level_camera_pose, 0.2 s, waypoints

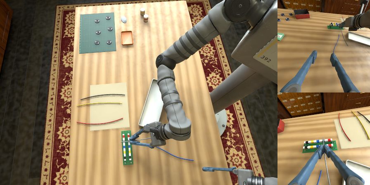R -15 857 88, -74 67 -12, -16 0 99, 0. L 287 790 -68, -74 67 8, 11 0 99, 51. Camera 1703, 1 93 36, 100 -1 0
R496714272426567488484500599000 L572698233426567508511500599051

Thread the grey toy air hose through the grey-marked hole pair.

R496714272425566488484500599000
